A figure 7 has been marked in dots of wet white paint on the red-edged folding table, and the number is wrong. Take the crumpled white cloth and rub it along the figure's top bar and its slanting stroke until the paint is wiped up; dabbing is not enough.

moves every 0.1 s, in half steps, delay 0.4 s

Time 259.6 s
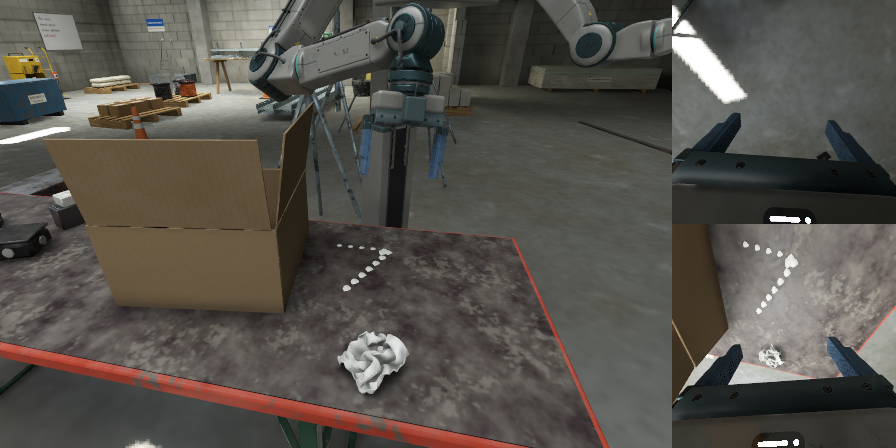C527 R523549390490596476599512506110e465513465 L708536420501600500584499554110e661501494

R500546427472544505500
R494554416472544505500
R489562409474544504500
R481564402474542504500
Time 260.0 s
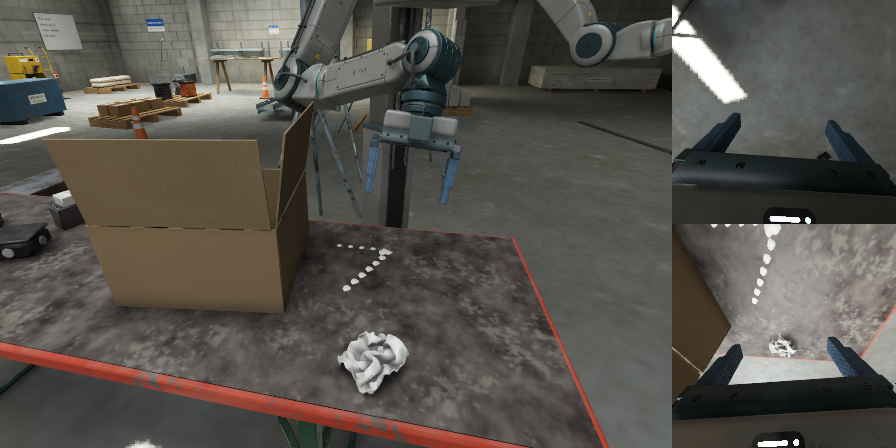C527 R524555381481592466597513480110e477521468 L708536420500600500584500554110e661501494

R477566400474542502500
R471562403474540502500
R469556412476536502500
R469546426480530503500
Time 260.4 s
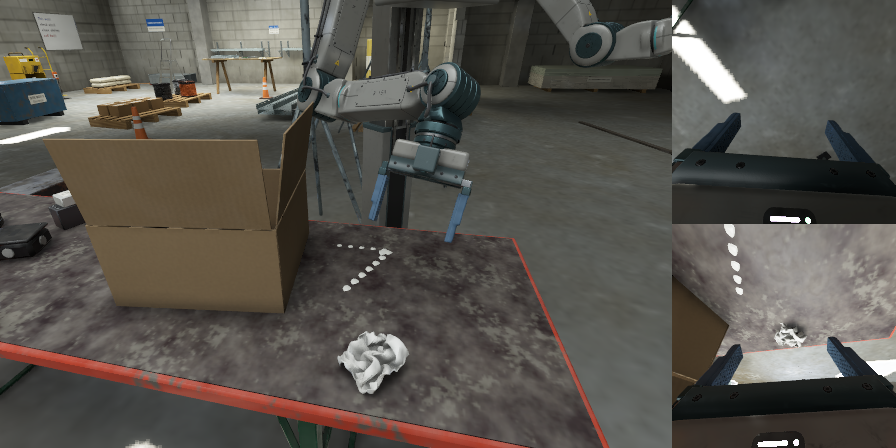C527 R524564368469586460588510454110e490525465 L708536420500600500584500554110e661501494

R474536442484524503500
R482520465
hold
R495498497498502500500
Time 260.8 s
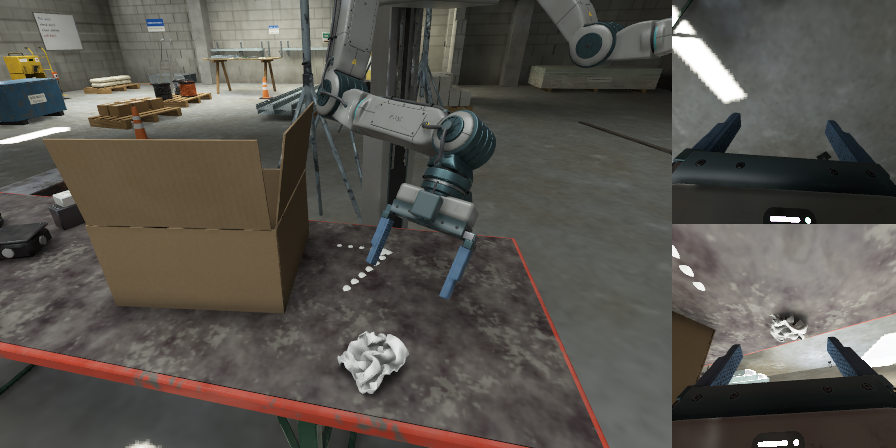C527 R520575352458580457575504434110e501525456 L708536420501600500584499554110e661501495

hold
hold
hold
hold
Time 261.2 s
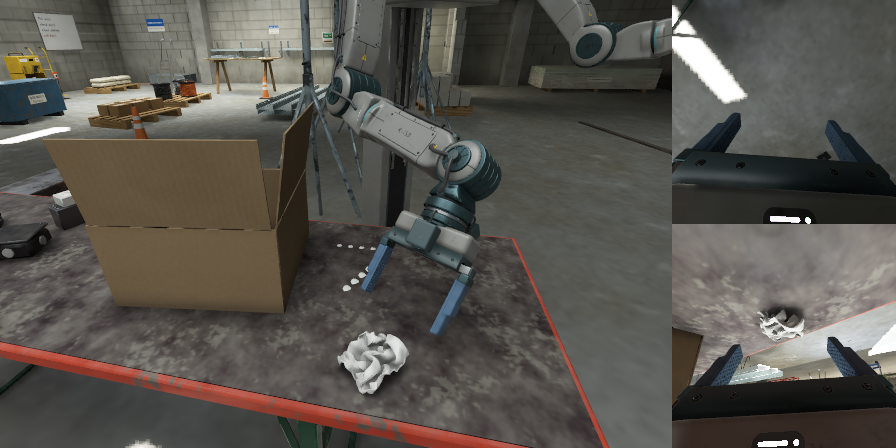C527 R517580344453577457568501426110e506523450 L708536420500600500584500554110e661501495

hold
hold
R500494502
hold
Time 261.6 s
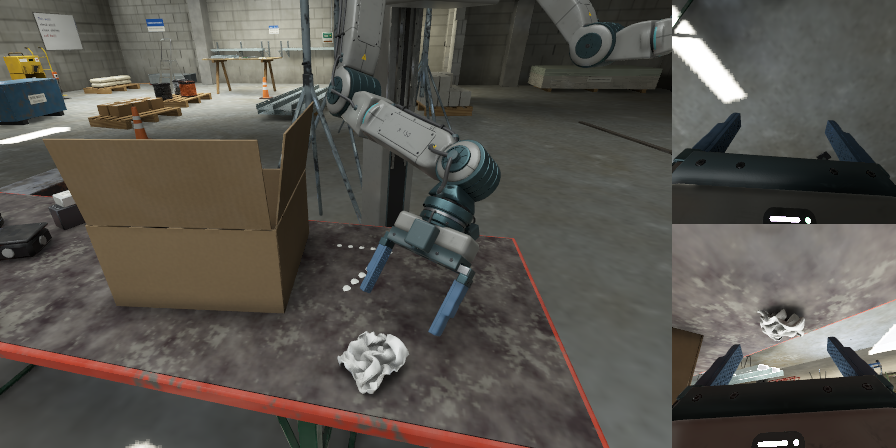C527 R516580344452577457568501426110e506523450 L708536420500600500584500554110e661501495

hold
hold
hold
R489514494
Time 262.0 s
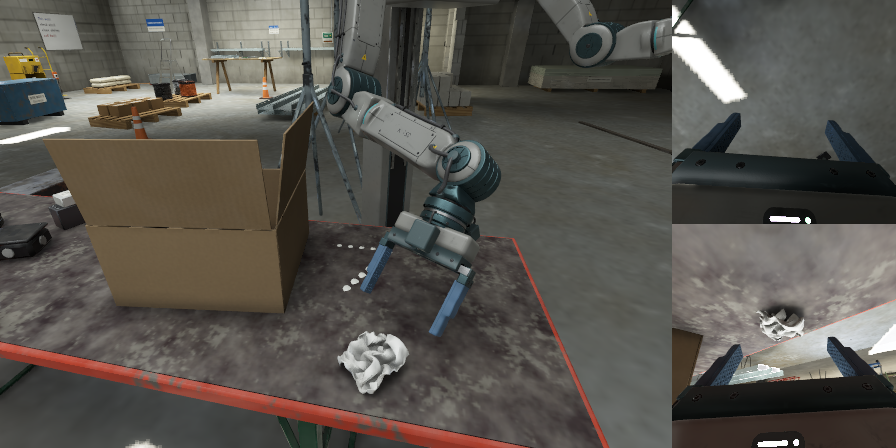C527 R516580344452577457568501426110e506523450 L708536420500600500584500554110e661501495

R477532486
R463552474
R458562467
R460558466
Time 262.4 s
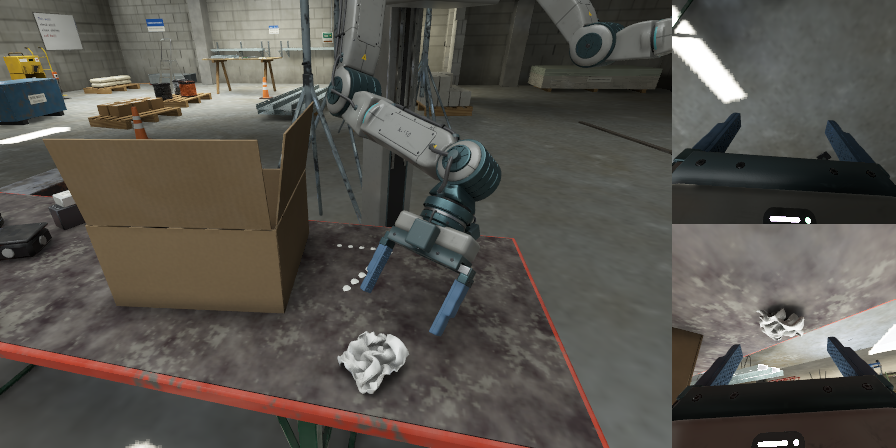C527 R516580344452577457568501426110e506523450 L708536420500600500584500554110e661501495

R467548473
R479528483
R488514492500500498460
R494504499500500500460
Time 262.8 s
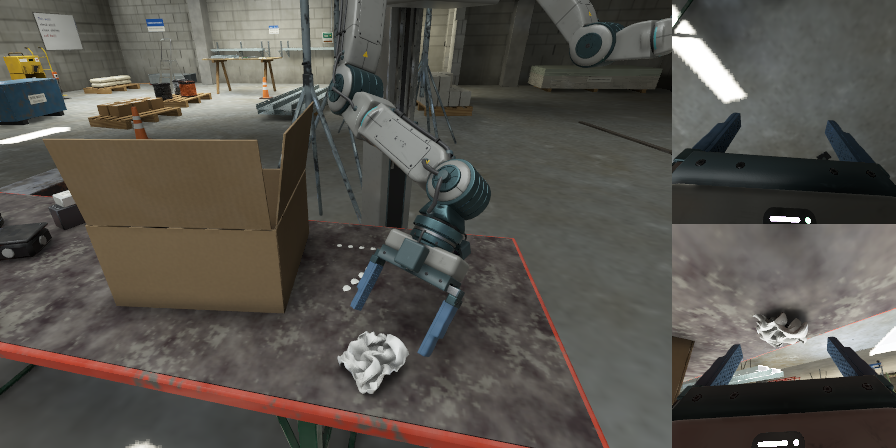C527 R512587340452576457567501426110e507521446 L708536420500600500584500554110e661501495

R496500501500500500460
R498500500498500500460
R500498500498500500480
hold
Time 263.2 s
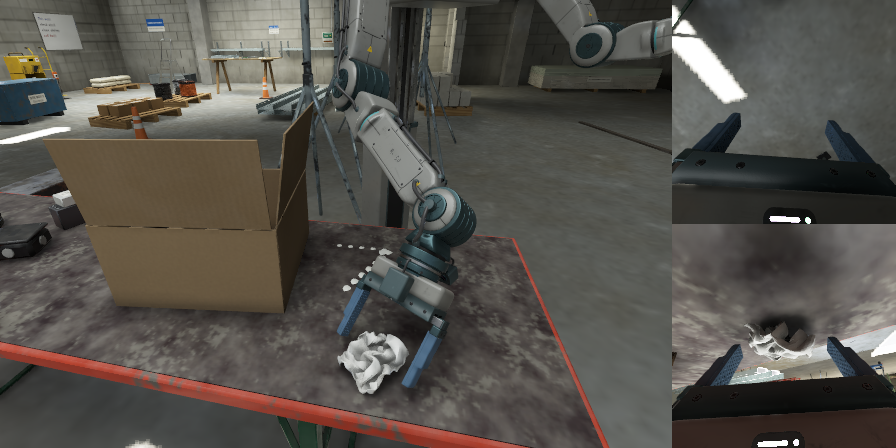C527 R507594336452577457567501426110e509518441 L708536420500600500584499554110e661501495

R500498502500500500500
hold
hold
hold
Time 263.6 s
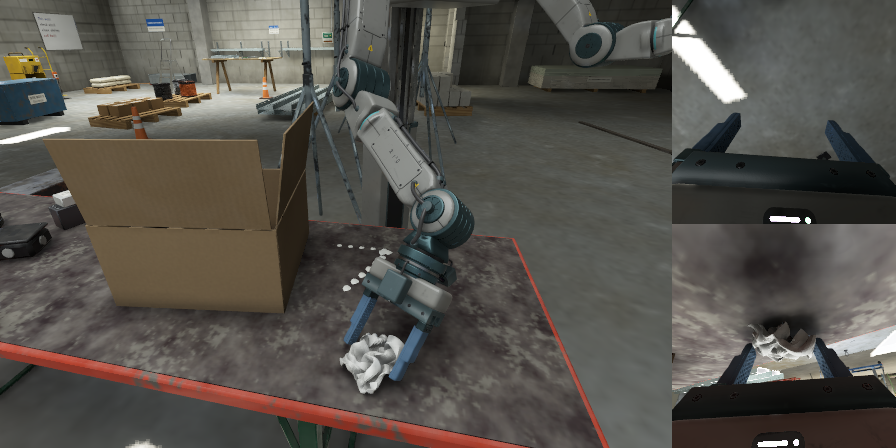C527 R507595336452576457567500426072e509518440 L708536420500600500584500554110e661501495

hold
hold
hold
R500498502500500500495
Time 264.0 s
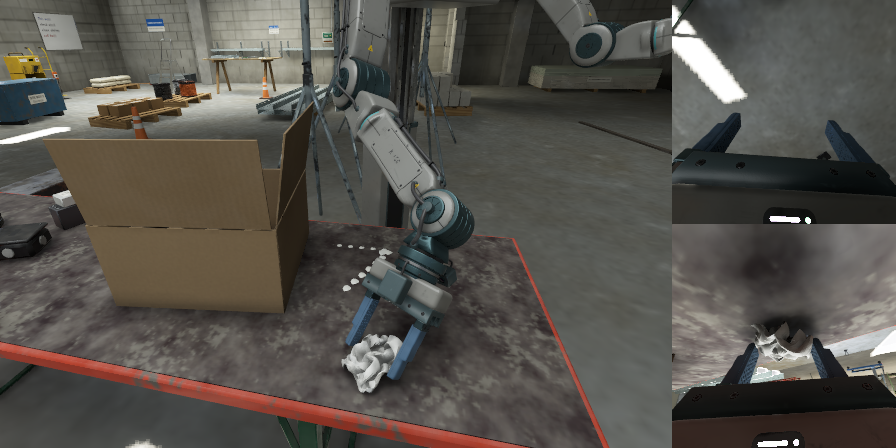C527 R507595336452576457567500426066e509518440 L708536420500600500584500554110e661501495

R500492502
R500472502
R501450504500498502500
R500438514502496502500
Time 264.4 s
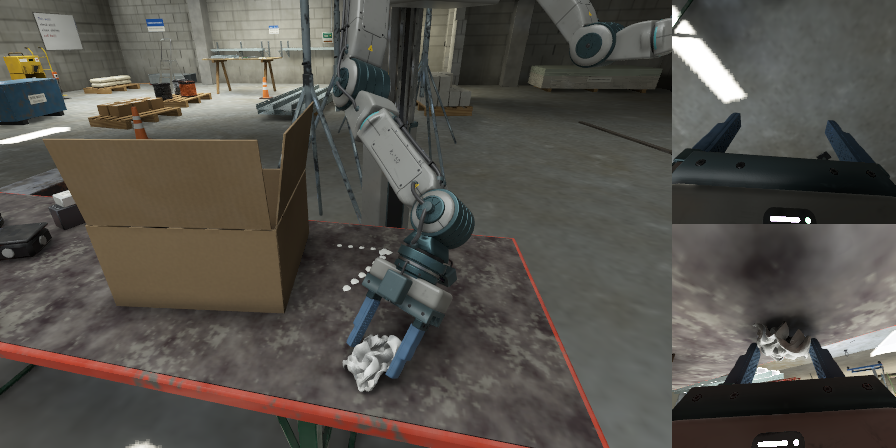C527 R507595336452576457567500426063e509518440 L708536420500600500584500554110e661501495

R505442530503494504495
R510460557503492504500
R518476582503490506495
R522490608505488507500
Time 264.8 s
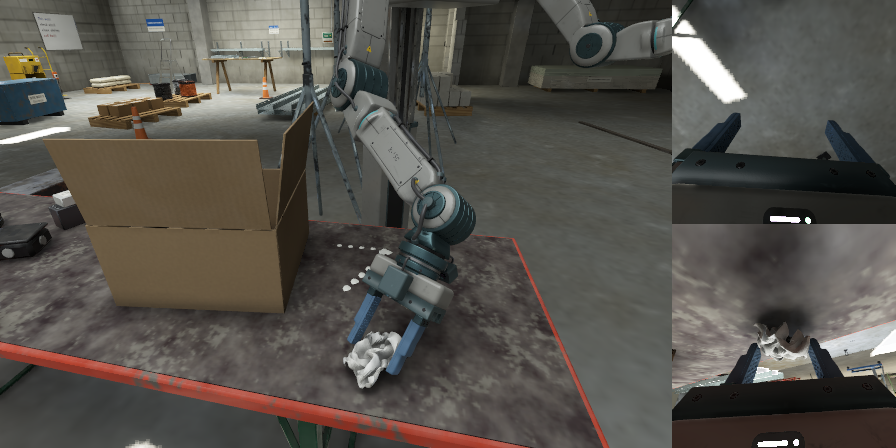C527 R507592336452576457568501426060e508518441 L708536419500600500584500554110e661501495

R527496625505486507495
R529498635506486509500
R529498637505486507495
R529496637505486507500
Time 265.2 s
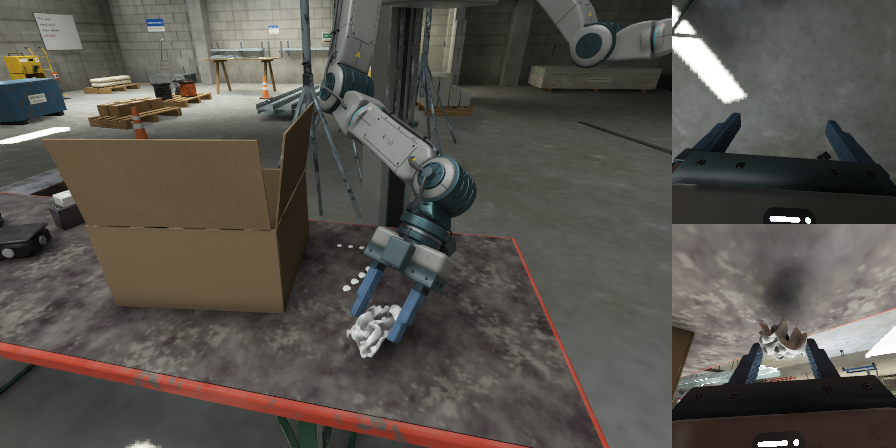C527 R508585343453576456571503429055e502522449 L708536420500600500584500554110e661501495

R527498637507486507495
R530498639506486509500
R528498639506488509500
R530498639505488507495
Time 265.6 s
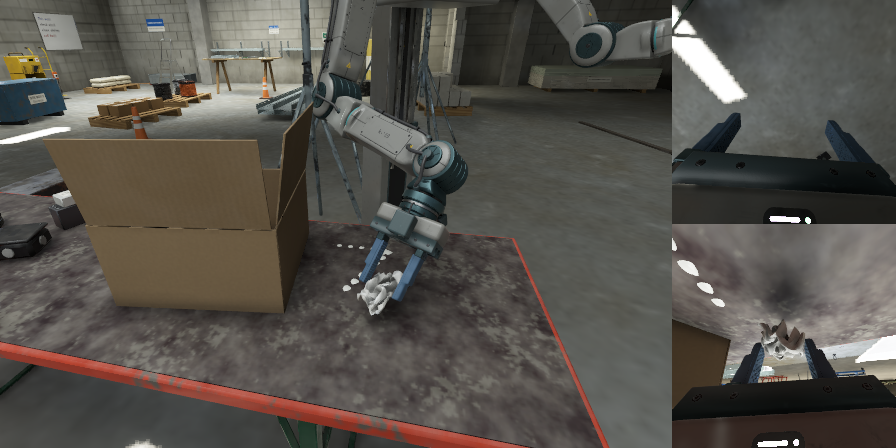C527 R513584363453576454576508435051e496527467 L708536420500600500584500554110e661501495

R529498633505488507500
R524506618505486507500
R520514594505488507495
R513528563505490505500
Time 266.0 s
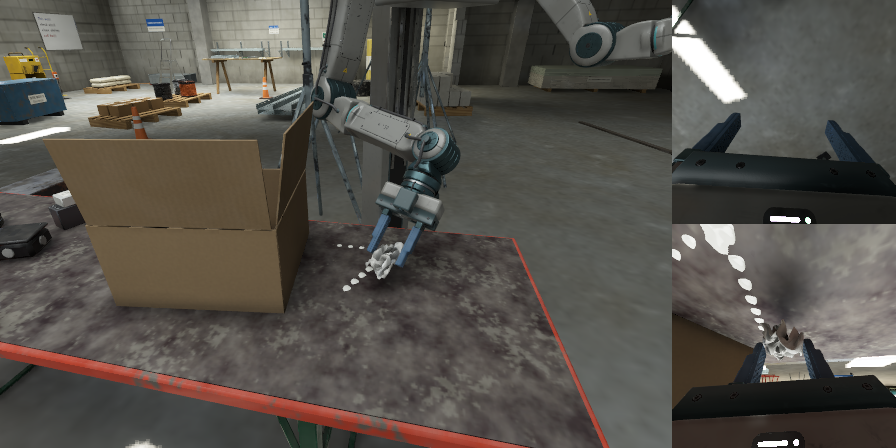C527 R518584386454575453580514442047e495530488 L708536420500600500584500554110e661501494

R508536537503494504505
R503532518
R501518508500498500505
hold
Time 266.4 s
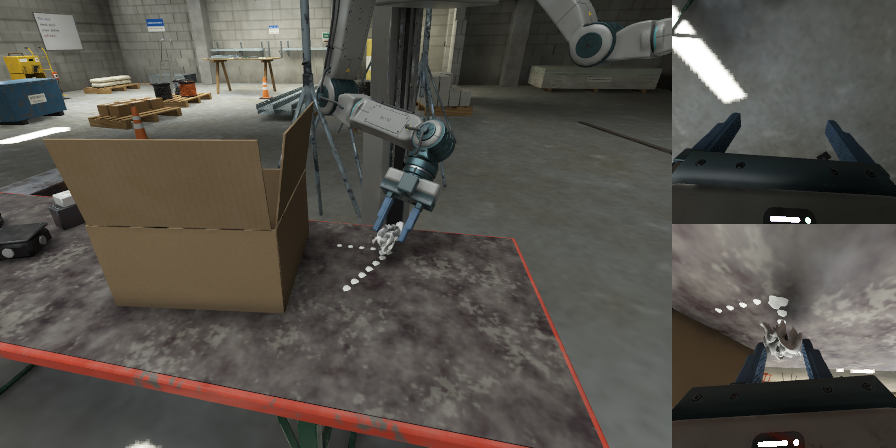C527 R522585406454575452584519449044e498530507 L708536420500600500584500554110e661501494

R498500502500500500505
hold
hold
R500498500500500500505
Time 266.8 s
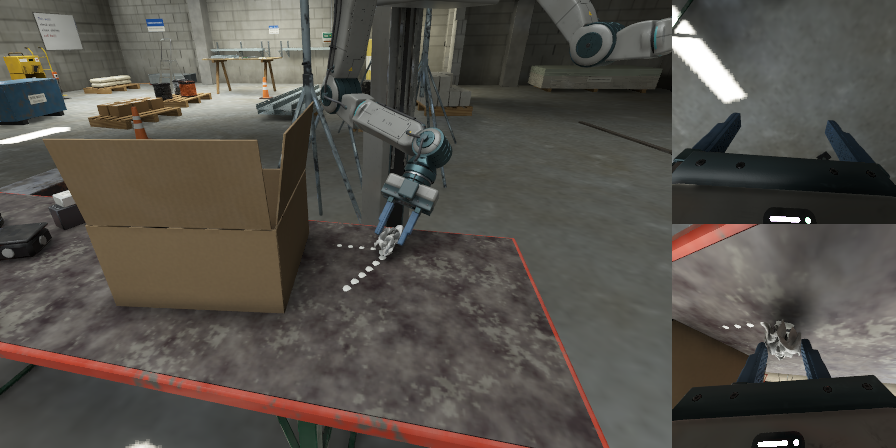C527 R523590410454575452585521451042e500530511 L708536420500600500584500554110e661501494

hold
hold
hold
R498496502
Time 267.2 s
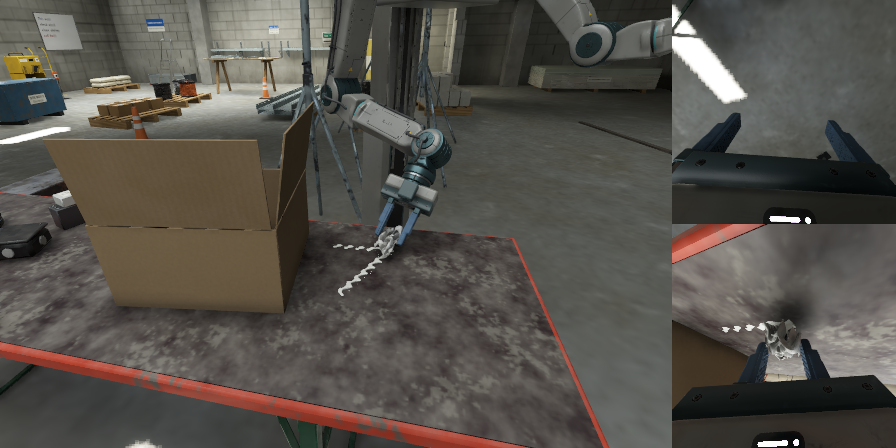C527 R523590410454575452585521451041e500530511 L708536420500600500584500554110e661501494

hold
hold
hold
hold
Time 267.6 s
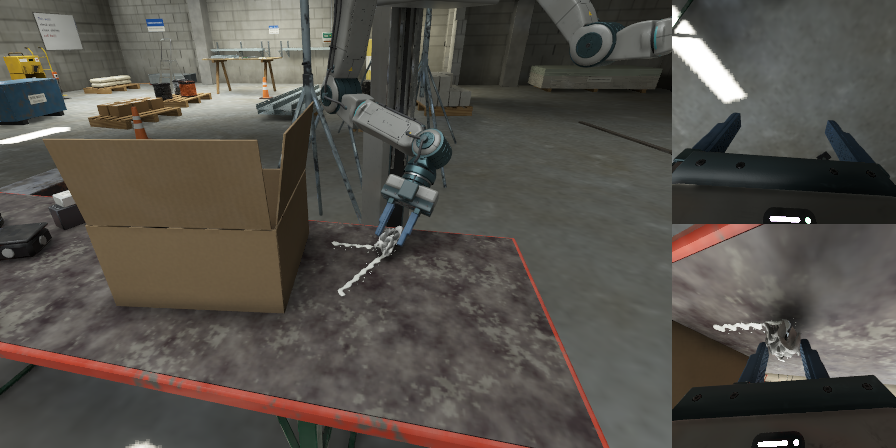C527 R523591410454575452585521452040e500530511 L708536420500600500584500554110e661501494

hold
R500500502500500500504
R503512506
R504522510
